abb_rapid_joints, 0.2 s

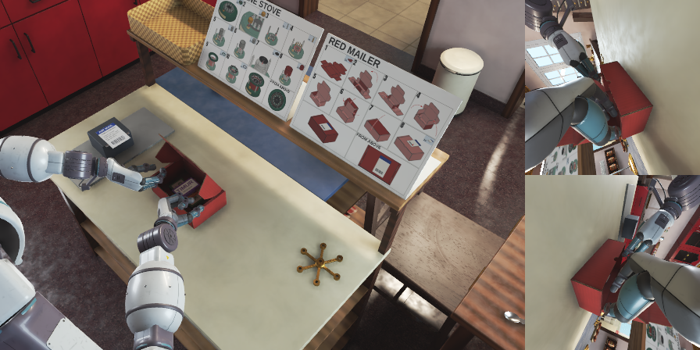R joints 18 44 -42 119 5 -26 -45, 587 -103 100, 91 -7 -40, 4 100 -7, 15, tips 21 34 153, 23 82 155, 9 56 90. L joints 23 47 -49 117 -3 -23 -33, 594 101 96, 91 4 -41, -3 100 3, 23, tips 21 -37 153, 30 -80 155, 6 -80 154. Torso joints 546. Base. Camera 85 -883 1302, 47 45 -76, 69 -73 0
T_ROB_R: MoveAbsJ [17.9,43.9,-42.4,119.2,4.8,-25.7,-45.4], vmax, fine, tool0;
T_ROB_R: g_MoveTo 14.8;
T_ROB_R: Set_thumb [21.4,33.6,152.9];
T_ROB_R: Set_index [23.1,82.1,155.0];
T_ROB_R: Set_middle [8.6,55.5,89.7];
T_ROB_L: MoveAbsJ [22.8,46.7,-48.6,117.4,-2.6,-22.6,-32.9], vmax, fine, tool0;
T_ROB_L: g_MoveTo 22.7;
T_ROB_L: Set_thumb [21.5,-36.8,153.1];
T_ROB_L: Set_index [30.0,-79.7,154.9];
T_ROB_L: Set_middle [6.1,-80.1,154.0];
Set_torso [546.5];
Set_base [0.0,0.0,0.0];

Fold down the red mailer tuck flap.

T_ROB_R: g_MoveTo 13.8;
T_ROB_R: Set_thumb [21.7,34.2,152.9];
T_ROB_R: Set_index [23.3,82.4,154.7];
T_ROB_R: Set_middle [8.6,54.8,92.7];
T_ROB_L: MoveAbsJ [22.7,46.6,-48.5,117.4,-2.7,-22.6,-32.9], vmax, fine, tool0;
T_ROB_L: g_MoveTo 23.5;
T_ROB_L: Set_thumb [21.5,-36.1,153.1];
T_ROB_L: Set_index [30.0,-79.8,154.9];
T_ROB_L: Set_middle [6.1,-80.7,154.0];
